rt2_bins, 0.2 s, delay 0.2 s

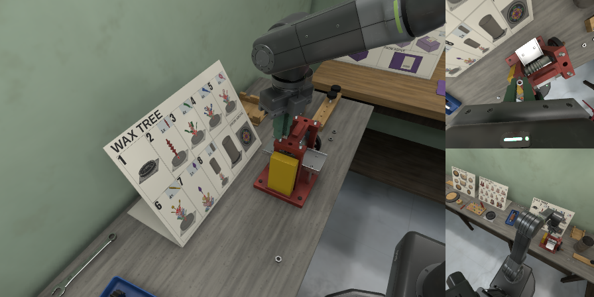R 495 -131 195, 0 0 -100, -46 -89 0, 12. Camera 326 355 626, 42 -59 -69, -84 -54 -5

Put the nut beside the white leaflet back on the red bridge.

0 127 128 124 128 128 128 239
